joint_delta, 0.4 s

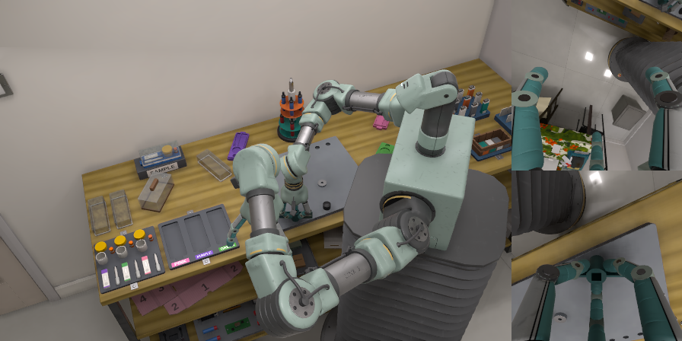R joints 71 27 -101 110 95 -94 129, 404 -86 49, 0 0 -100, 97 -23 0, 23, tips 0 -20 146, 16 9 146, -17 10 146. L joints 129 62 -91 120 -110 139 -79, 338 303 463, 0 0 -100, 0 -100 0, 142, tips 0 82 147, 71 -41 147, -71 -41 147. Torso joints 428. Base. Camera 30 933 1429, 30 -61 -73, -93 -36 -8

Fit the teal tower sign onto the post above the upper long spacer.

R537510502526539486511485t500509496i489494494m511494494 B500500500
